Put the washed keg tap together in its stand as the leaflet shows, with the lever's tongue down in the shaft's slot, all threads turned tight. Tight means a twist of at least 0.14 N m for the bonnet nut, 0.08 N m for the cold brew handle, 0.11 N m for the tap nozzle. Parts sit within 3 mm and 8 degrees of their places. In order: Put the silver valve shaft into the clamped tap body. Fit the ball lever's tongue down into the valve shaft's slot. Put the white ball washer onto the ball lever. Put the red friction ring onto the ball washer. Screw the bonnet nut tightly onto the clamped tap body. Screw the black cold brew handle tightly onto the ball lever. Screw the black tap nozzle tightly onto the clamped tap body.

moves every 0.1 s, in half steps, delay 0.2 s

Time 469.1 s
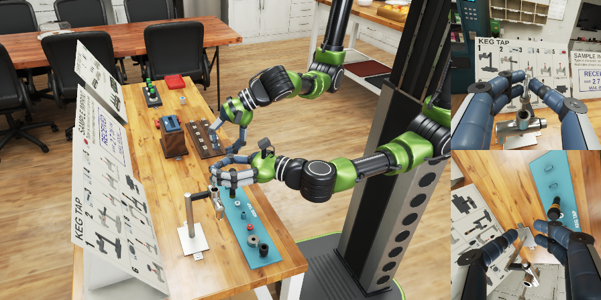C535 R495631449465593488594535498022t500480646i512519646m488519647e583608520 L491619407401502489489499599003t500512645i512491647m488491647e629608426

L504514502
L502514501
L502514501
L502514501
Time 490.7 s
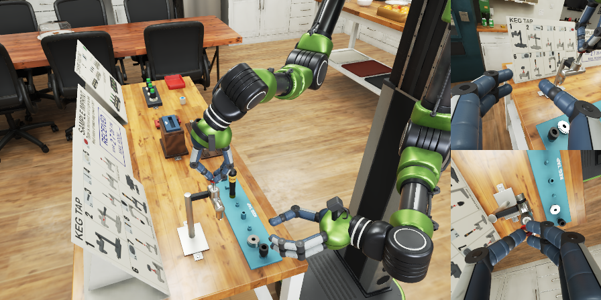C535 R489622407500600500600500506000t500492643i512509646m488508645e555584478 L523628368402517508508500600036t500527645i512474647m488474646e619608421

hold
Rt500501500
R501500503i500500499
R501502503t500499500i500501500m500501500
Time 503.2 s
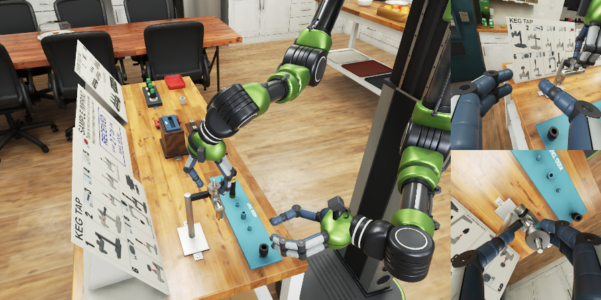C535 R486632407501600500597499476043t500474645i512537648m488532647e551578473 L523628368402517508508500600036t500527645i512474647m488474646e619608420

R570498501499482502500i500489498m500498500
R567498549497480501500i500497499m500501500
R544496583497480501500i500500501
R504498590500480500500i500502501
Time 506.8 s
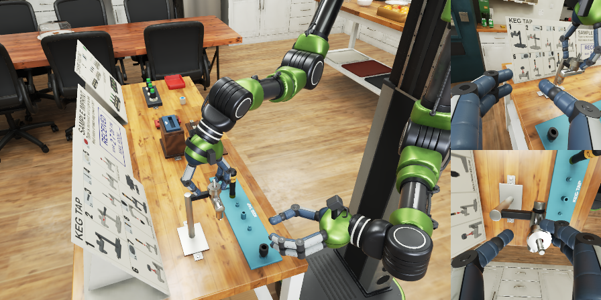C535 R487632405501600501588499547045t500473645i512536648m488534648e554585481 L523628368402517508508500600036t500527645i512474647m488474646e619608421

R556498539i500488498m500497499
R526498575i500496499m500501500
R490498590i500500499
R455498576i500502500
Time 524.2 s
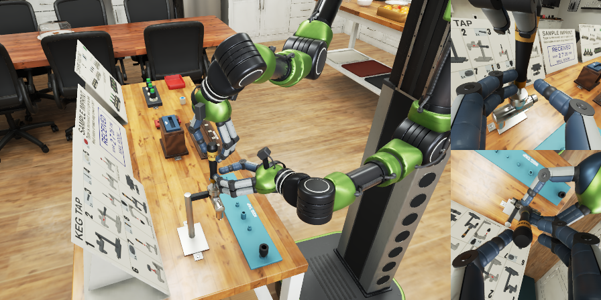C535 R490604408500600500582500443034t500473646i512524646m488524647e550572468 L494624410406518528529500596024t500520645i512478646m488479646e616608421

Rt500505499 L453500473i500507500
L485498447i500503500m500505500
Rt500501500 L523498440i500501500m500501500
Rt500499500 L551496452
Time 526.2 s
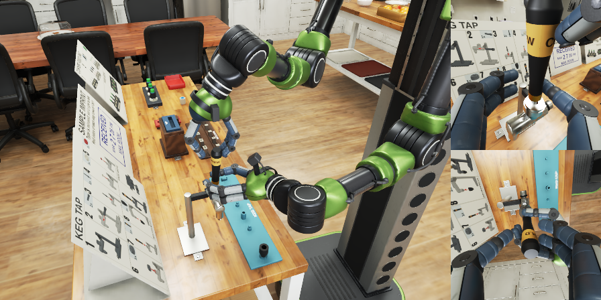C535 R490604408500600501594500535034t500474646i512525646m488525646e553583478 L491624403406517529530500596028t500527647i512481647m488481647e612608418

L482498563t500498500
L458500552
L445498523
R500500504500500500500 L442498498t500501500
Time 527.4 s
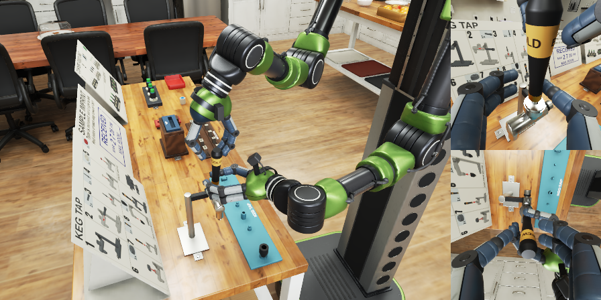C535 R489604408500600500588500547034t500474646i512525646m488525646e553584479 L491624403406517529530500596028t500527647i512481647m488481647e612608418

R501498503 L480498562t500498500
L456500551
L445498523t500501500
L442498498t500501500
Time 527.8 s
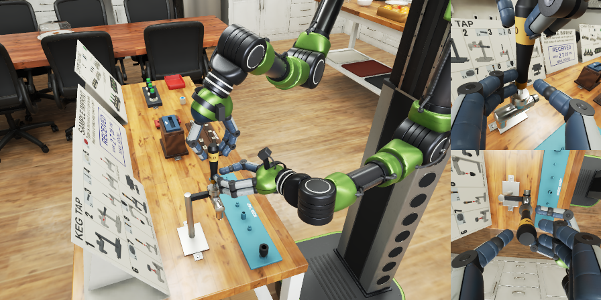C535 R490604407500600500588500547034t500474646i512525646m488525646e553584479 L494624410406518528529500596023t500519645i512479647m488479647e616608420

L461498472i500506499m500508498
L488498446i500502499m500504499
L524498443m500501500
L549498451
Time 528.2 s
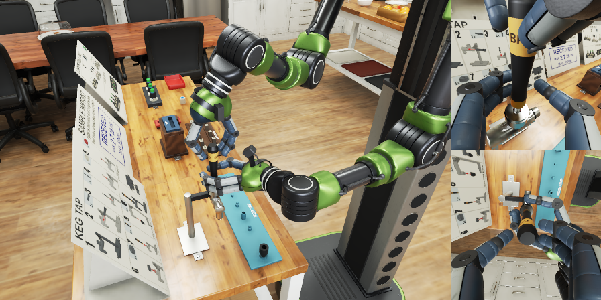C535 R489604408500600500588500547034t500474646i512525646m488525646e553584479 L486624409406518529529500596022t500520645i512481647m488481646e609607417

L560498482i500499500
L558498511
L540498540t500492498
L515498560t500492498
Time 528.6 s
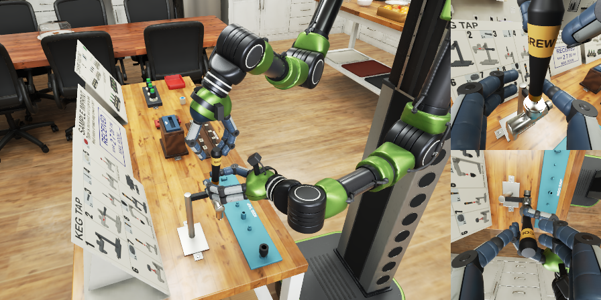C535 R490604408500600500588500547034t500474646i512525646m488525646e553584479 L491624403406517529530500596028t500527647i512481646m488481647e612608418

L482500563t500498500
L456500551
L445498523
L442498498t500501500i500504500
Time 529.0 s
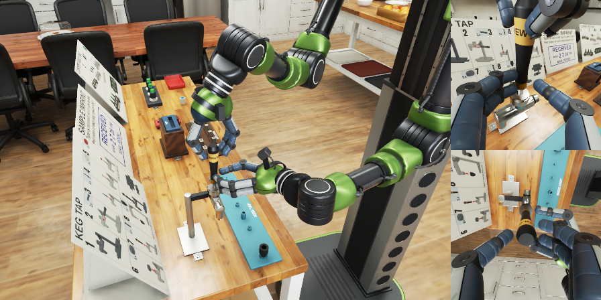C535 R490604407500600500588500547034t500474646i512525646m488525646e553584479 L494624410406518528529500596023t500519645i512479646m488479647e616608421

L461498472i500506500m500508498
L488498446i500502500m500504499
L522498442m500501500
L549498451
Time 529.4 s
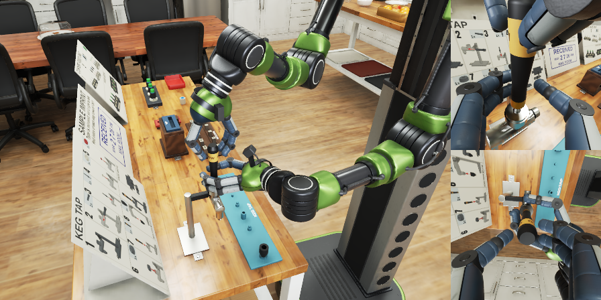C535 R489604408500600500588500547034t500474646i512525646m488525646e553584479 L486624409406518529529500596022t500520646i512481647m488481647e609607417

L560498482
L559498509
L543498521t500492498
L523498521t500492498
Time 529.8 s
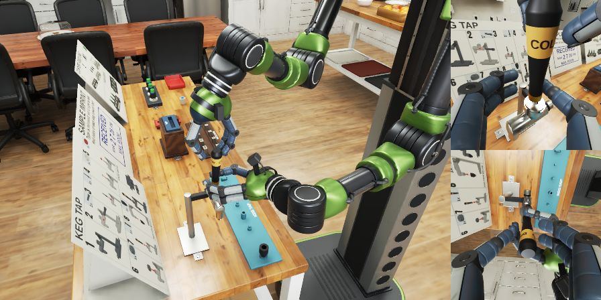C535 R489604408500600500588500547034t500474646i512525646m488525646e553584479 L491624403406517529530500596028t500527647i512481647m488481647e612608418

L507498517t500498499
L501500512
hold
hold
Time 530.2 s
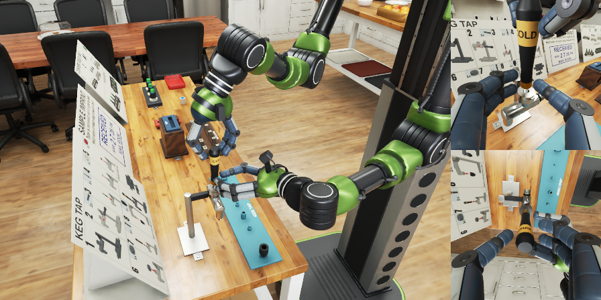C535 R490604407500600500588500547034t500474646i512525646m488525646e553584479 L495624405406518529529500596020t500519645i512481647m488481647e615608420

hold
Lt500501501
hold
L501498503
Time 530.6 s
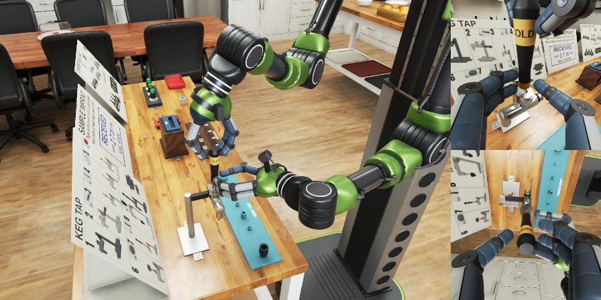C535 R490604407500600500588500547034t500474646i512525646m488525646e553584479 L495624406406518529529500596021t500520645i512481647m488481647e615608420

hold
L500498504
L500498504
hold
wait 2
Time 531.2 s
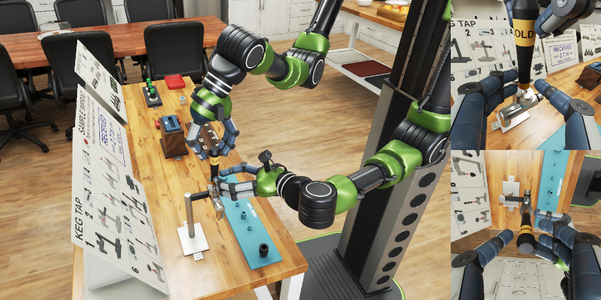C535 R490604407500600500588500547034t500474646i512525646m488525646e553584479 L495624406406518529529500596022t500521646i512481647m488481647e615608420

L500498521
L495498538
L476500549
L458498544499498502500
L446498521
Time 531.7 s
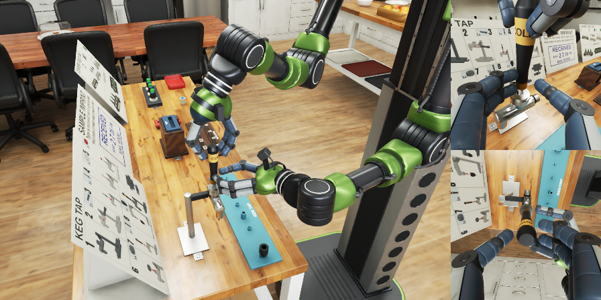C535 R490604407500600500588500547034t500474646i512525646m488525646e553584479 L494624409406518529529500596023t500521646i512480647m488480647e616608421

L442498498m500506499
L460500469500502500500i500506499m500508498
L488498446i500502500m500504499
L523498440m500501500
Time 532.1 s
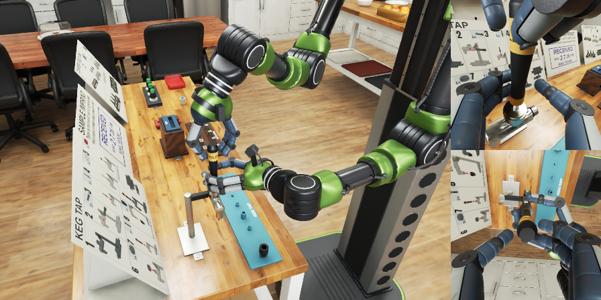C535 R489604408500600500588500547034t500474646i512525646m488525646e553584479 L486624410406517528529500596023t500521646i512480647m488481647e610608418

L549498451m500499500
L560498482
L560498512
L542498541t500492498
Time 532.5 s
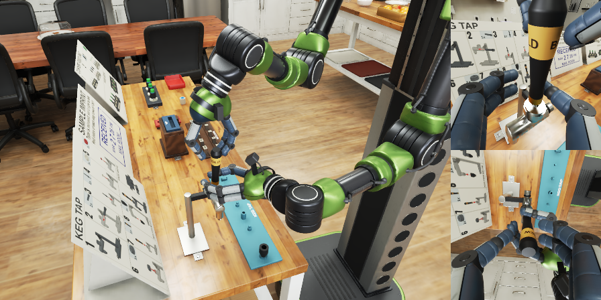C535 R489604408500600500588500547034t500474646i512525646m488525646e553584479 L490624403406517529529500596029t500527648i512481647m488481647e610608417

L516498559t500492497
L482498563t500497499
L456498551t500500499
L445498523t500501500
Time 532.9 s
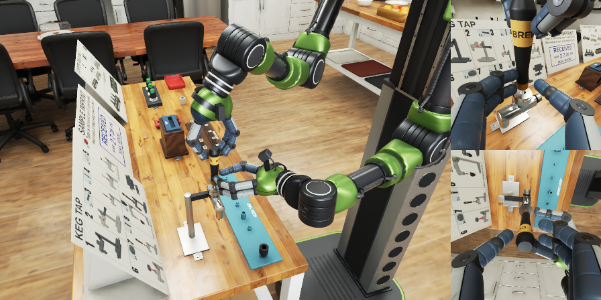C535 R490604407500600500588500547034t500474646i512525646m488525646e553584479 L494624409406517528529500596021t500519645i512481647m488481646e616608421

L442498498i500504499
L461498472i500505499m500508499
L488498446m500504499
L522498442m500501500
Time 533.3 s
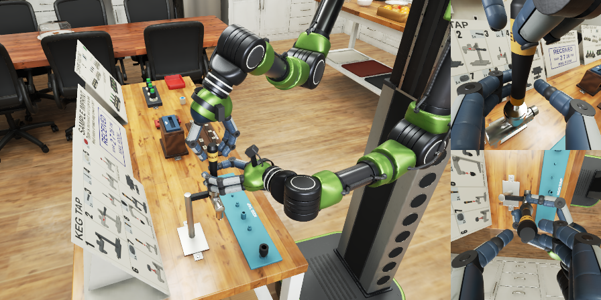C535 R489604407500600500588500547034t500474646i512525646m488525646e553584479 L486624410406517528529500596022t500520645i512481647m488480647e610608418

L549498451i500499500
L560498482i500499500
L560500512
L542498541t500492498
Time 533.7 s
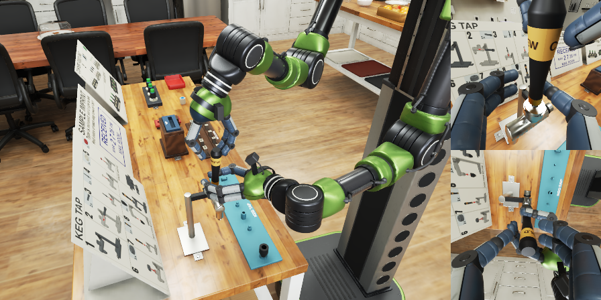C535 R489604408500600500588500547034t500474646i512525646m488525646e553584479 L490624403406517529529500596029t500527647i512481647m488481647e610608417

L516498559t500492498
L480498562t500498500
L456500551
L443498522
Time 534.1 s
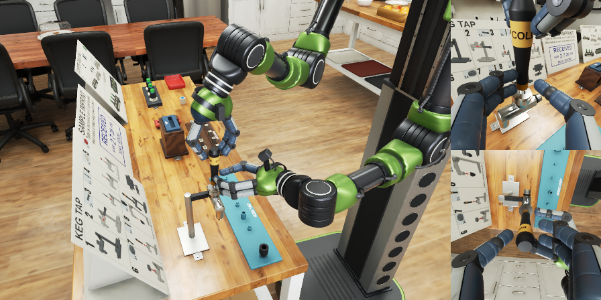C535 R490604407500600500588500547034t500474646i512525646m488525646e553584479 L494624409406517528529500596021t500519645i512480647m488481647e616608421

L442498498t500501500i500504499
L462498470i500506499m500508499
L490498447i500502500m500504499
L524498443m500501500
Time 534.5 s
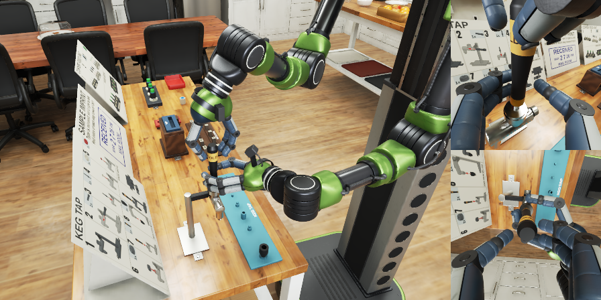C535 R489604407500600500588500547034t500474646i512525646m488525646e553584479 L486624410406517528529500596022t500520645i512481646m488480647e610608418

L549498451
L560498482
L558498511
L540498540t500491498
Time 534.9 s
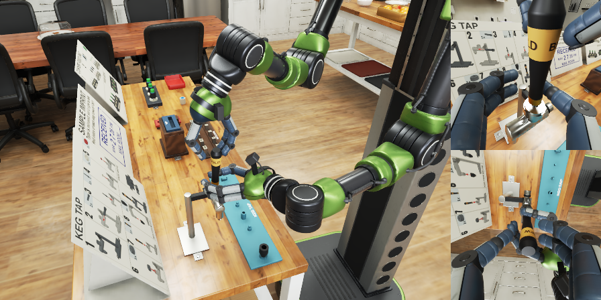C535 R489604408500600500588500547034t500474646i512525646m488525646e553584479 L490624403406517529529500596029t500527647i512481647m488481647e610608417

L516498559t500492498
L482498563t500498500
L456500552
L445498523
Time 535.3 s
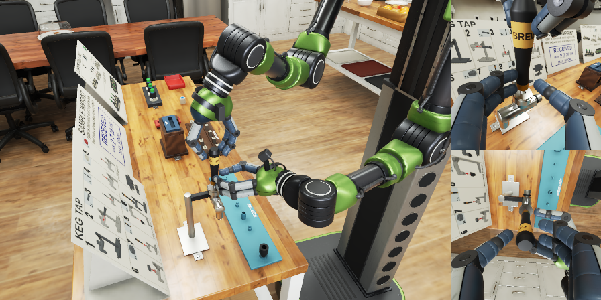C535 R490604407500600500588500547034t500474646i512525646m488525646e553584479 L494624409406517528529500596020t500519645i512481647m488481647e616608421

L441500500t500501500m500505499
L462498470i500505499m500507498
L488498446i500502499
L523498440m500501500
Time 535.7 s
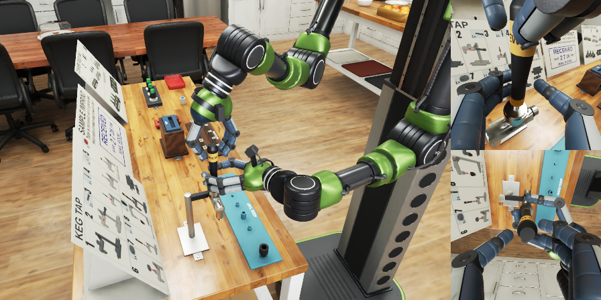C535 R489604407500600500588500547034t500474646i512525646m488525646e553584479 L486624410406517528529500596022t500520645i512481647m488480647e610608418

L549498451
L560498482i500499500
L559498513t500496499
L542498541t500491498
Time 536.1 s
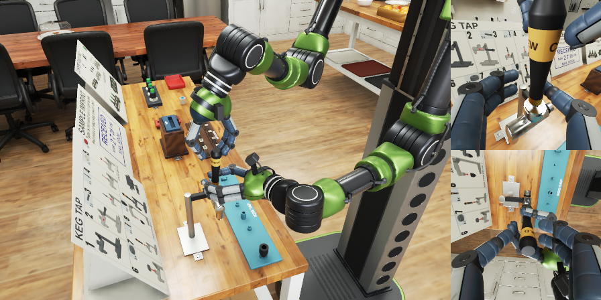C535 R489604408500600500588500547034t500474646i512525646m488525646e553584479 L489624403406517529529500596027t500526647i512482646m488481647e609607416

L516498559t500492498
L482498563t500498499
L456498551
L445498523t500501500
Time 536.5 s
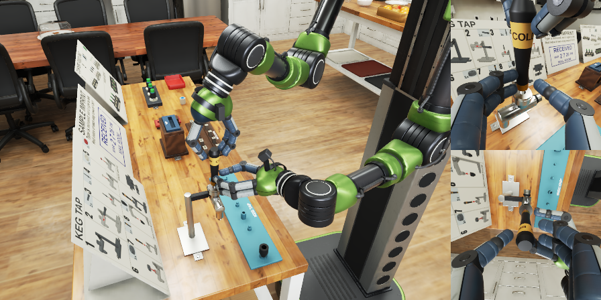C535 R490604407500600500588500547034t500474646i512525646m488525646e553584479 L494624409406517528529500596020t500519645i512481646m488481647e616608421

L442498498i500504500
L461500472m500508499
L488498446i500502500m500503499
L522498442
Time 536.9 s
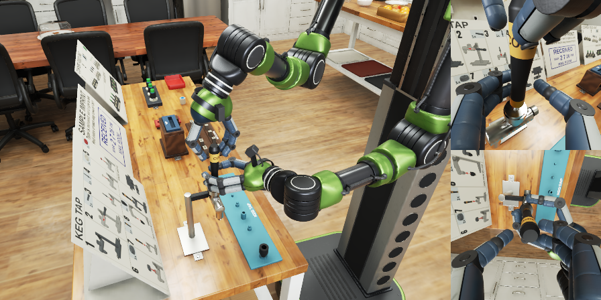C535 R489604407500600500588500547034t500474646i512525646m488525646e553584479 L486624410406517528529500596022t500519645i512481647m488481647e610608418

L549498451m500499500
L560498482
L560498512
L543500539t500492498
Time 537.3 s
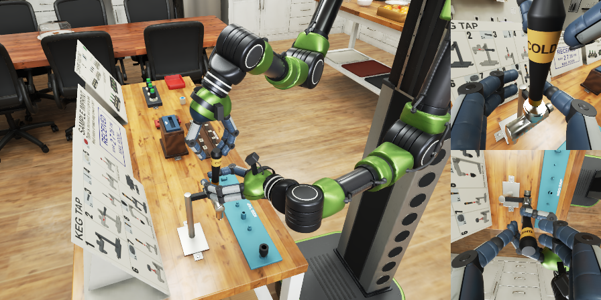C535 R489604408500600500588500547034t500474646i512525646m488525646e553584479 L490624403406517529529500596028t500527647i512481647m488481647e610607417

L516498559t500492498
L482498563t500498500
L456498551
L445498523t500502501
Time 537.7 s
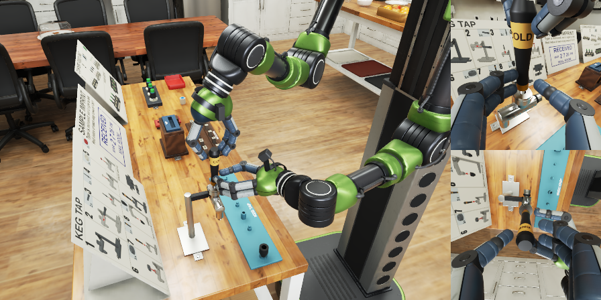C535 R490604407500600500588500547034t500474646i512525646m488525646e553584479 L495624408406517528529500596020t500519645i512481647m488481647e616608420

L443498501t500506500i500499499m500498500
L466500491t500508500i500497499m500498500
L506500480
L547498475
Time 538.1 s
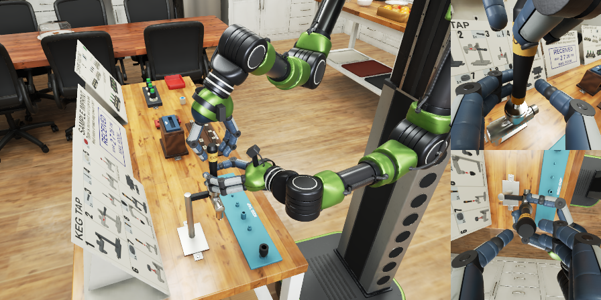C535 R490604407500600500588500547034t500474646i512525646m488525646e553584479 L486624411406517528529500596029t500524646i512478646m488477647e611608418

L571496473
L580496473
L574498476
L553500485
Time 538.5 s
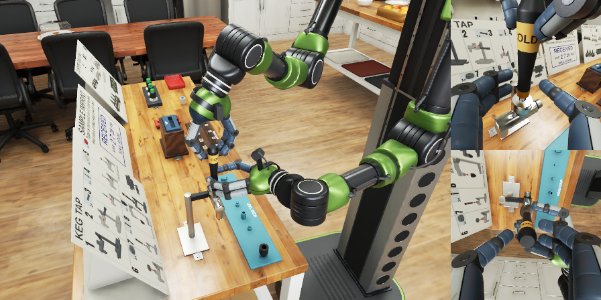C535 R490604407500600500588500547034t500474646i512525646m488525646e553584479 L495624406406517528529500596036t500527646i512474646m488474647e615608420

hold
hold
hold
hold
